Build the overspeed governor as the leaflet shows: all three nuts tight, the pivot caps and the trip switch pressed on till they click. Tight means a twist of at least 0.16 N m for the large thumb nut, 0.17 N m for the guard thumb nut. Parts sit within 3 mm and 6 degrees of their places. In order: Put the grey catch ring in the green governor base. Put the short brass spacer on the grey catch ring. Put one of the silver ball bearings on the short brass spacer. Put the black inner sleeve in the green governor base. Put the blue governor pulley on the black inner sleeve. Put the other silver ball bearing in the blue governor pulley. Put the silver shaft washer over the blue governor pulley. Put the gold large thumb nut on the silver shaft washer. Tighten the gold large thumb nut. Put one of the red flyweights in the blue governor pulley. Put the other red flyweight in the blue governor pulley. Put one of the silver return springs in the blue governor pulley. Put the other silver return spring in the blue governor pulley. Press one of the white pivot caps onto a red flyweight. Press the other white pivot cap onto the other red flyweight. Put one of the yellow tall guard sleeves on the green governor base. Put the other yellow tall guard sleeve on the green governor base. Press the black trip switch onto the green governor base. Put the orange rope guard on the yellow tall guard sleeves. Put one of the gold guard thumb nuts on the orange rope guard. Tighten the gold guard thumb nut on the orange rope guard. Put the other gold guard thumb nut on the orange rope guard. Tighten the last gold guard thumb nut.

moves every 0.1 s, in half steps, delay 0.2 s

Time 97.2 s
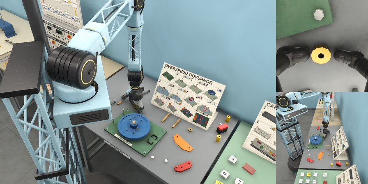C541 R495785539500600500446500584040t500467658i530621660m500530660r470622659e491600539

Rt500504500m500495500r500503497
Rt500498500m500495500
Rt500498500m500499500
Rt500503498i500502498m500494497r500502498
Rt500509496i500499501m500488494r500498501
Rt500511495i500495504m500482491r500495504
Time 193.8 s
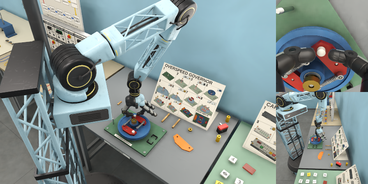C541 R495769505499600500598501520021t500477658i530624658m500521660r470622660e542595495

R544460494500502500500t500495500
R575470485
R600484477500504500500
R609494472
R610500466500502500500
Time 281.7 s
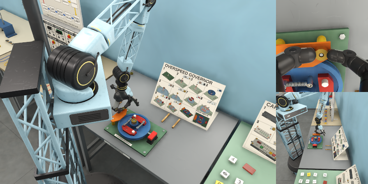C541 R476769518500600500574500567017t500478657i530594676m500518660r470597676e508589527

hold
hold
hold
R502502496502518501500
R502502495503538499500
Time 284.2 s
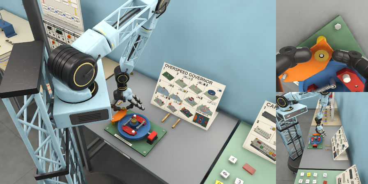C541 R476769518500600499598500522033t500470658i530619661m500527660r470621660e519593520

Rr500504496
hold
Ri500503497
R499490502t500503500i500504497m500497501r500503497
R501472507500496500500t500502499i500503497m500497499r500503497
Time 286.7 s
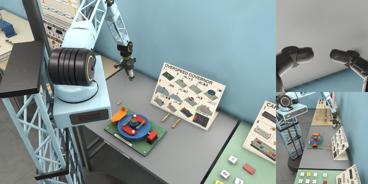C541 R483772609508599509457495590027t500474658i530625657m500524660r470625657e452601549

R509504592501448492500e509556504
R505508568501460494500e511546500
R504512541502474496500
R500510520
R500502509503496499500
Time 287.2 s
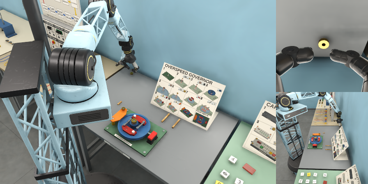C541 R485774631510599512422500563027t500474658i530625657m500524660r470625657e453616551

hold
hold
R501512498
R503524499
R504536500500502500500
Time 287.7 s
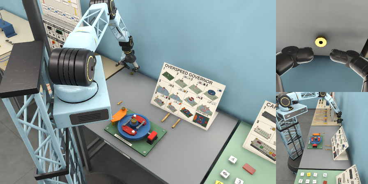C541 R485775633510599514420500560027t500474658i530625657m500524660r470625657e454619551

R505536504
R504530502
R502520501
R500508500
hold
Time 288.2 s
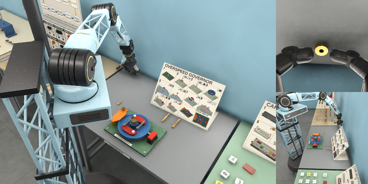C541 R486783633511599513421500561027t500474658i530625657m500524660r470625657e455627551

hold
hold
R501500498
hold
hold
R501498498
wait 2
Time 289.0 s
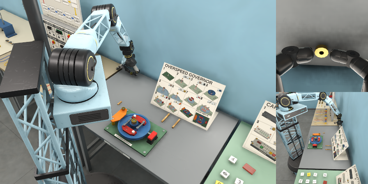C541 R486783633511599514421500561027t500474658i530625657m500524660r470625657e455629551

hold
Rt500502500m500498500
Rt500506500m500495500
Rm500495500
Rm500495500
Rt500503500m500495500
Rt500499499m500498499
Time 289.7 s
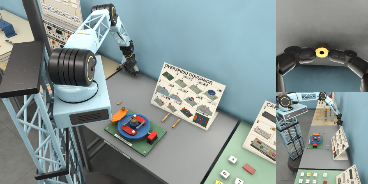C541 R486783633511599514421500561018t500478658i530625657m500519660r470625657e455628551

Rt500503497i500497502m500493496r500496503
Rt500506496i500493506m500488493r500493506
Rt500507496i500490508m500487493r500493506
Rt500509496i500492506m500486493r500492506
Ri500494504r500492506
Ri500497502r500492506
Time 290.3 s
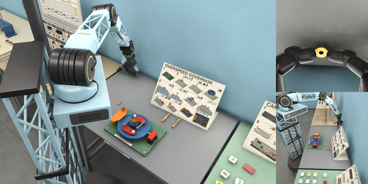C541 R486783633511599514421500561017t500478658i530616665m500518660r470619662e455628551

Rr500492505
Ri500498501r500492505
R502498496r500492505
R501490492r500492504
R501484478
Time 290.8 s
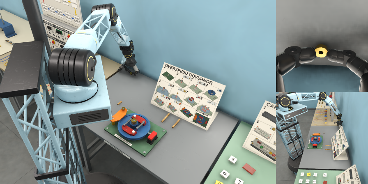C541 R486783633510599514421499561017t500478658i530610669m500518660r470607670e456628551

R497482462
R491482441501502498500r500495502
R485482416500504500500
R481480400500504500500
R481478391498504499500
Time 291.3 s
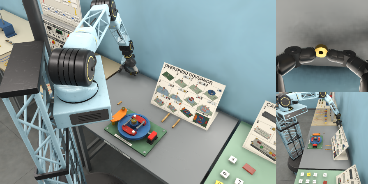C541 R485780626511598514421500561017t500478658i530603673m500518660r470598675e455619551

R480478388498504499500
R480478388497504501500
R480478388497504501500
R480478388497506501500
R477478389
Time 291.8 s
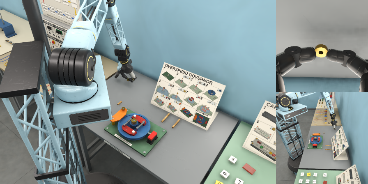C541 R480775600511598514423500564017t500478658i530602674m500518660r470595676e454600549

R479478390498504499500
R480480388498504499500
R480478388497506501500e510462487
R478478387
R480478388500504500500
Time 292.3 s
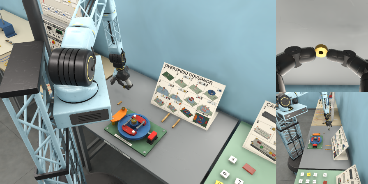C541 R475769572512598514426500567017t500478659i530602674m500518660r470595676e454587546

R478480387500504500500
R477480389498504499500
R480484388497504501500
R480486388497504501500
R482490384500506500500t500510494m500487494e524508500
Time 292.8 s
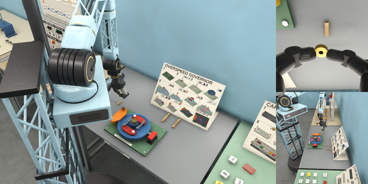C541 R469763543512598513428500570017t500478659i530602674m500518660r470595676e457580543

R483492385
R484496388498504499500
R488500394497504501500
R490506410
R494508434500502500500
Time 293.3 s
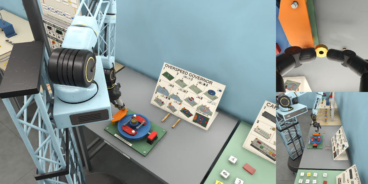C541 R465760515513598512431500572017t500478658i530602674m500518661r470595676e462583543

R496508461
R497504481
hold
R501500498
hold
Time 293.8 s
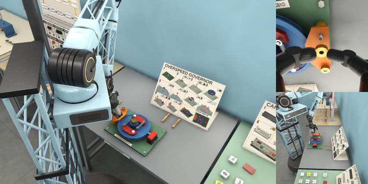C541 R463762501513598512432500573017t500478658i530602674m500518661r470595676e465592545

hold
hold
R493502490502500501500
R488504484504500502500
R488510484
R493516490502500501500
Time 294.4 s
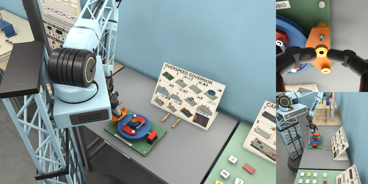C541 R463762500513598512432500573017t500478658i530602674m500518661r470595676e465592545

R497518497
R500516500
R500510500
hold
hold
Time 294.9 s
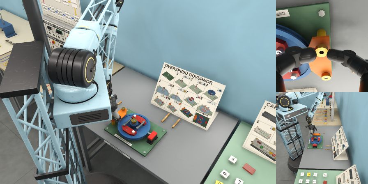C541 R461765498512598513432498573017t500478658i530602674m500518661r470595676e466599547

R500504500500524500500t500508496
R502504501500548500500
R502504501500568500500e547496488
R502504501500574500500
R502504501500572500500
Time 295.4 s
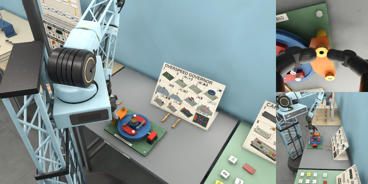C541 R461765498514598512444498583017t500478658i530602674m500519661r470595676e468598546

R502504501500562500500
R502504501500538500500
hold
hold
R502504501501500503500t500506497i500505497m500489495
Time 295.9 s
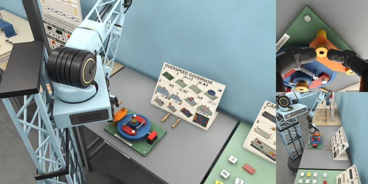C541 R461765498519598503492499600017t500478658i530602674m500519661r470595676e478596543

R502502501t500502499i500502499m500496498
Rt500499500i500501500m500501500
R501502503499500502500
Rt500499500
R503500503498500504500t500498500m500502500
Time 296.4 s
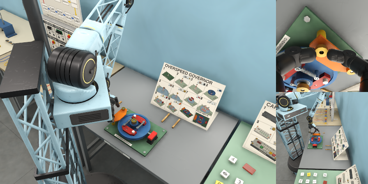C541 R461765498517598503495498600017t500478658i530604673m500519660r470595676e479596543

R502498505499500506500t500497500i500502499m500504500r500505497
R500496509500500509500t500492500i500510494m500507500r500513493
R501494512500500511500t500488501i500512491m500509500r500517491
R501494513498500514500t500485500i500512491m500511500r500516490
R500494515497500516500t500488504i500508494m500511503r500514490
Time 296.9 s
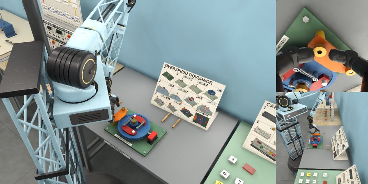C541 R461765499513599502495499600026t500474658i530606671m500523660r470600674e483594541

R501494513497502516500t500490509i500514488m500512508r500512491
R502496510499500513500t500491514i500512490m500510512
R502498505499500508500t500492514m500506512r500506496
R501500503i500505496m500506510
Ri500503497
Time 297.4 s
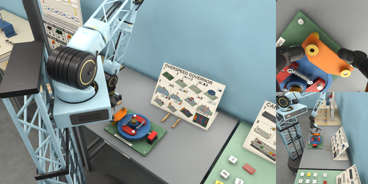C541 R461764502502600500495500600061t500456666i530619662m500540668r470622659e493589536

hold
Rt500501500r500502498
Rr500502498
hold
hold
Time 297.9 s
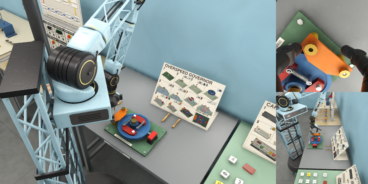C541 R461764503500600500495500600073t500450676i530625657m500546678r470623659e494589535

R498500504r500503497
R494500508
R477500518
R460500526
R464500541
R486500551
